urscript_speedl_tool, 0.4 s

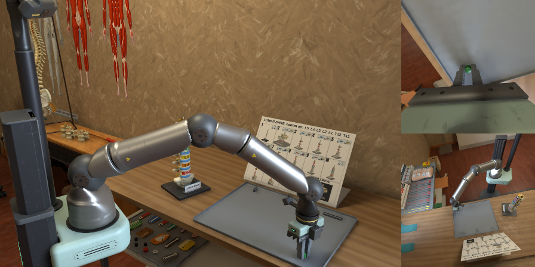R 317 738 961, 0 100 0, 83 0 56, 15. Base. Camera 754, 0 33 94, 100 1 0

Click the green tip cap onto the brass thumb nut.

speedl(in_tool([0.000, 0.000, -0.035, 0.00, 0.00, 0.00]), a=5)
rq_move(255)
set_base([0.000, 0.000, 0.000])
